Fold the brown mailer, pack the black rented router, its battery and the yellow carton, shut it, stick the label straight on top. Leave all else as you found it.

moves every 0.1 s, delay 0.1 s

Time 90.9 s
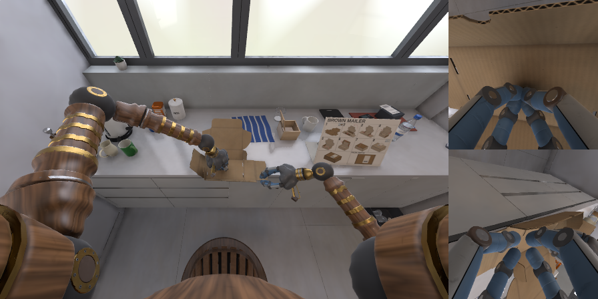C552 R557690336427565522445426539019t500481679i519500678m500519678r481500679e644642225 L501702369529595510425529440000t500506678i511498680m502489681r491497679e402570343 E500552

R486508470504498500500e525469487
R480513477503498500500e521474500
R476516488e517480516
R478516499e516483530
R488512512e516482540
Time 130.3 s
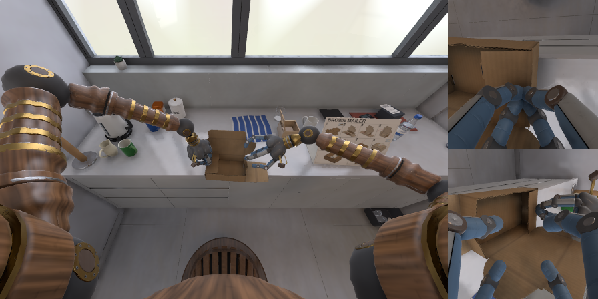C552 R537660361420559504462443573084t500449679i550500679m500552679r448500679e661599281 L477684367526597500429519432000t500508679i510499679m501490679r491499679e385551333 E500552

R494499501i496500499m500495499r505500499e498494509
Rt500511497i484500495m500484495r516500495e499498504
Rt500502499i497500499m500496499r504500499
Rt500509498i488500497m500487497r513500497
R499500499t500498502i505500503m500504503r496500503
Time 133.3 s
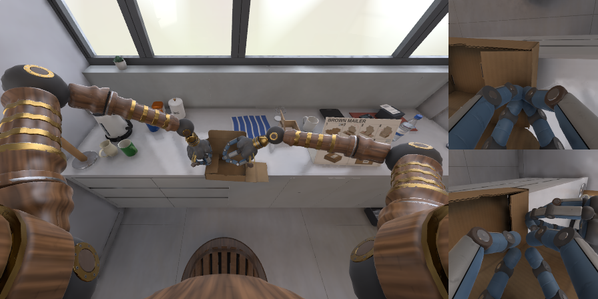C552 R505669365424564504458446573013t500484679i518500679m500516679r484500679e644595310 L477684367526597500429519432000t500508679i510499679m501490679r491499679e385551333 E500552

R485505502t500505500i495500500m500494500r505500500
R479505501t500505500i495500500m500494499r505500500
R474506501t500505500i495500500m500494499r505500500
R476510501t500505500i495500500m500494499r506500499e481503517
R483516501t500506499i494500499r507500499
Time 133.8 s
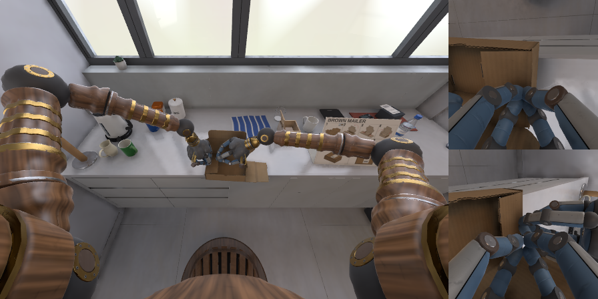C552 R493673366424564504458446573003t500489680i513500680m500511680r487500680e635597318 L478684367526597500429519432000t500508679i510499679m501490679r491499679e385551332 E500552

R492522500i493500499
R498525499t500506497i492500496m500492496r508500496 L500510497499500499500
R502526499t500507496i491500495m500490495r510500495e495519496 L498510497499500493500
R502528499e494518496 L495510496498500486500
R499528499e492519497 L494510495498501482500
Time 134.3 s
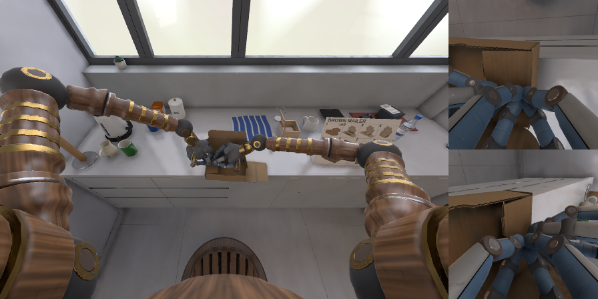C552 R491685366423564504459446573001t500491680i512501681m501511681r489501681e631606317 L477684366533594499430524432000t500508678i510499679m501490680r491498679e377556328 E500552

R496527499t500515492i478499487m499477486r522499487e490519498 L493509495498501482500
R494524499t500524484i466499475m499464474r534499475e489517500 L493509495498501482500
R492521500t500529480i460500469m499458467r541499468e487515502 L493509496498500483500
R489516500r540499468e486512504 L495509497499500484500
R488510500e487507506 L496508498499500486500
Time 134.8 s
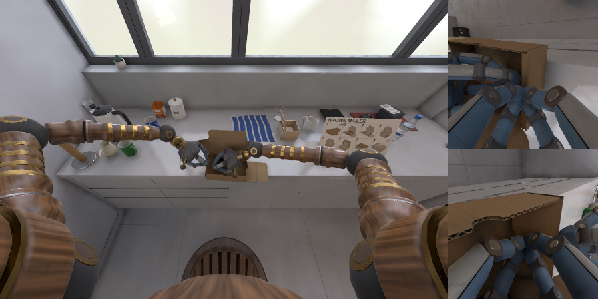C552 R489698366423564504458446573000t500492679i511500680m501509680r490501680e627614316 L474685365561579496440543432000t500508678i510499679m501490680r491498679e358584308 E500552

R489506500 L498508498499500490500
R490503499 L502508498500500493500
R492501499t500522485i468500477m500467476r533500476 Lt500476484i465501474m499536473r535502475
R492500500t500516490i477501485m501476484r524499484 Lt500477485i466501475m499535475r533502476
R490501500t500509493i486501491m501485490r515499490 Lt500477484i465501474m499536474r534502475
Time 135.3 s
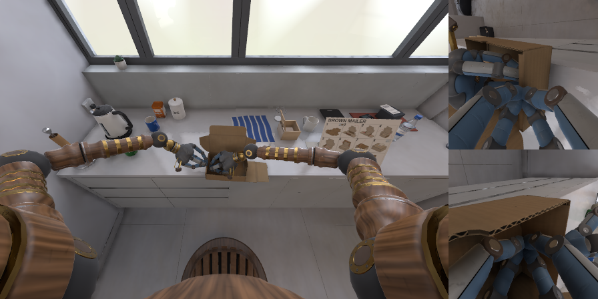C552 R484700367424565504458446573000t500492679i511500680m500509680r490501680e623615319 L473686366572569496447551432000t500508679i510499679m501490680r491498679e355595300 E500552

R488500500t500504497i495502497m502494496r506499496 L503506498499500500500t500476483i464501473m499537472r535502474
R485501500t500504497i496503498m501495497 Lt500475483i463501472m499538472r536502473
R484501499i496504498r507500496 Lt500474482i462501471m499539470r537501472
Ri497505498m501496498r507500496 Lt500474481i461501470m499539469r538502471
Rt500505497m501497498r507500496 L508506497499501501500
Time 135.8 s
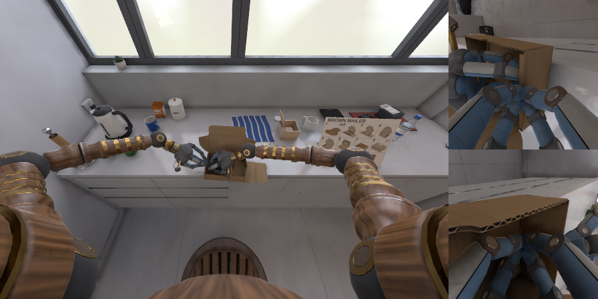C552 R482700367424565504458446573000t500488680i510497678m499507679r488498681e621615320 L472686366572570497448551432000t500508679i510499679m501490680r491498679e354595300 E500552

Ri498506499m502497498 L510505497500501507500
Ri498507499r506500496 L511505496500501513500
Rt500505497i499507499r506499496 L512506496500501516500e526451544
Rt500504497m503498498 L513507496500501517500t500476483i465500473m499536473r535501474e534450546
R491501498 L512509496500501515500t500479487i470500479m499531479r530501479e537459541
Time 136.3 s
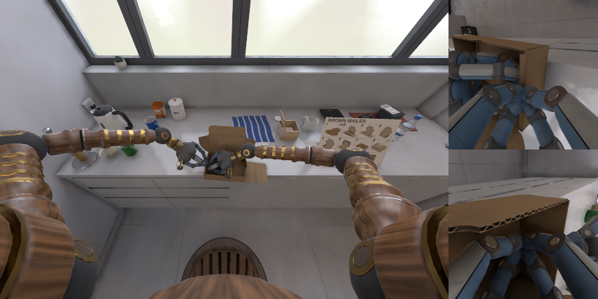C552 R482700367424565504458446573000t500488680i510497678m499507678r488498680e621615321 L473686366557582497438540432000t500508679i510500679m501490679r491499679e363572316 E500552

R492501497i500508499r505499497 L511512496500500514500t500483490i475500484m499525484r525501484e538469536
R494501497r505498497 L511514496500500513500t500487493i481500489m499519489r519501489e540474533
R495500497m504498498 L510516496500500512500t500490495i487500493m499513493r513500493e539482529
R497500498t500503498r504497498 L509517496499500508500t500492496i490500495m499510495r510500495e526497519
R498500498m504498498 Le514508511
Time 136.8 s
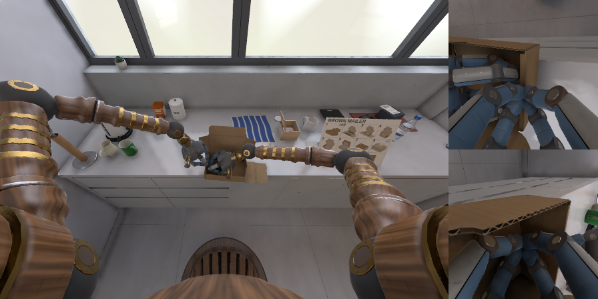C552 R482701367424565504458446573001t500489678i511499677m500509678r488499679e621615320 L474685367534594499430524433000t500510680i510501679m500491679r490500679e378555329 E500552

Lt500490495i489499494m500511494r512500494
Lt500489494i487499493m500512493r513500493
Rm503498499r503496498 Li486499493m500514493r514500492
L506517496t500488493i485499492m499515492r516500491
Ri499505500 Lt500487493i483499491m500516491r517500491
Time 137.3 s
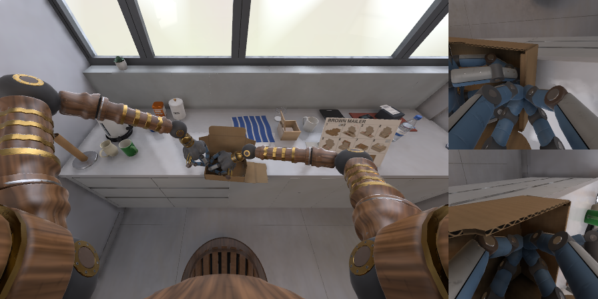C552 R482701367424565504458446573001t500489678i512499677m500509678r488500679e621616320 L474685367534594498430524433000t500510680i510501679m500491679r490500679e379555329 E500552

Lt500486492i482499490m500517490r518500490
Lt500485492i481499490m500518490r519500489
Rm502498499 Lt500485491i480499488m500519488r520500488
Lt500484490i479499487m500520487r521500487
Ri499504500 Lt500483490i478499487m500522487r523500486
Lt500482489i477499486m500523486r524500485
Rm502499499r504496498 Li475499485m500524485r525500484
Ri500504499 Lt500481488i474499484m500525484r526500483
R502499499m501499498 Lt500480488i473499483m500526483r527500483
R509496498e507497497 Lt500479487i472499482m500527482r528500481
R517493498t500502499m501499499r503496498e514494494 Li471499481m499528481r529500481
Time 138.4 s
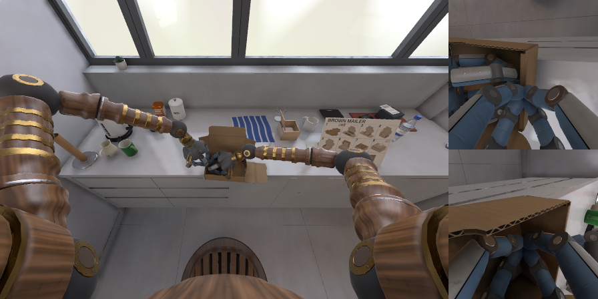C552 R483701367424564504458446573003t500489678i513501678m500511678r488499679e623615319 L474685367534594498430524433000t500510680i510501679m501491679r491500679e379555329 E500552

R522490499501500500500t500498499i502502500m501503500r499497499 Lt500478486i470499480m499529480r530500480
R524485498502498499500t500491500i508502501m501510501r492497500 L506514496t500479487i472499481m499527481r528500481
R527478498503496498500t500490500i510502501m501512501r489497500 L506506496t500488492i482499489m499517489r517500489
R529471497505495497500t500490500i509500501m500511501r489498501e522475494 L505498496t500499497i497499497m499502497r503500497
R529468495506494496500t500495501i504499501m500505501r494500501e523470494 L503490497t500505499i504500499m499494499r495500499
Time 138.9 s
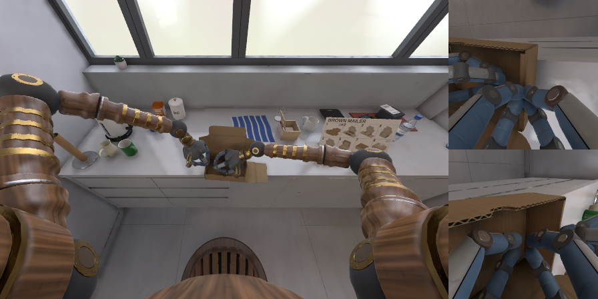C552 R496692365425566504455444569021t500480678i521503678m501520678r480496678e635606314 L475685365534594498430524433000t500510680i511500679m500490679r490500679e379554328 E500552

R531468493506494496500t500497501i503499501m500503501r496502501e523473490 L507483500502501500500i504500499m500495499
R535472492507494497500i501499500m499500500r499502500e525479483 L518482504505502500500r497500500
R541478492507493497500t500498500i502499500m499502500r498502500e527483477 L530486507506502499500i501500500m500499500e523490514
R546484492508493498500t500499500i501499500m499501500r499502500e528489470 L539490510507503499500e529493517
R549488492508494498500t500498500i503499500m500503500r497502500e529493465 L539497511508503499500r501500500e531498518
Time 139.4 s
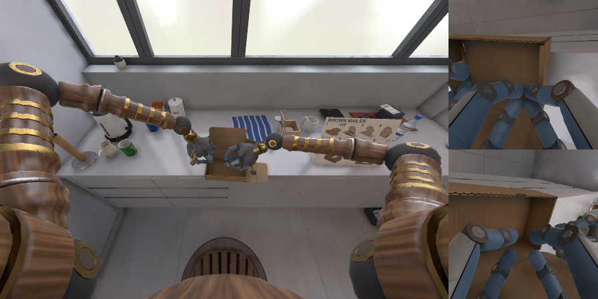C552 R516677362429570506444439555030t500475679i525502679m500525679r475498679e650592303 L485678368535594503428529436010t500515679i514500678m500485678r485500679e387547332 E500552

R549489491508494498500i502499500r498501500e527495462 L535507508507502499500t500495498i493500497m500507497r508500496
R548490490509493498500t500497500i503499500m500503500r497501500e525497460 L526518504505502500500t500499500i499500500m500501500r502500500
R548493489509493499500e522503457 L516529501503501500500t500496501i496500501m500503501r504500501
R547499488508492500500t500496500i504500500m500504500r496501500e519511454 L508534499t500496501m500503501r503500501e505540507
R546507486509491501500i503500500m500503500r497500500e514520452 L503534498t500495500i495500500r506500500e500540504
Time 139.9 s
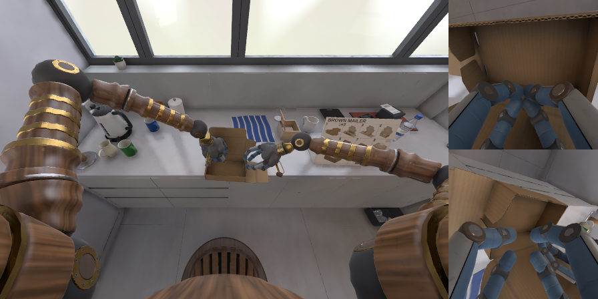C552 R543672357430571509436432537036t500472679i528500679m500528679r472499679e664591278 L500686372535593510426534442007t500513680i513500679m500487679r488500680e398557339 E500552

R545515484509490503500t500497500i504500500m500504500r497501500e508530451 L500531499t500493499i493500499m500507499r506500499e501534502
R544520482509489505500t500498500e502535453 L500527499t500494497i493500497m500506497r507500496e497536499
R542523482509488505500t500497500i504500500m500504500r497500500e498534459 L500522498t500493496i491500496m500508496r509500495e494534497
R541524482509488505500r497500500e494532466 L499516499t500492496i491500495m500509495r510501495
R533520485507490504500t500498500m500502500 L498512499
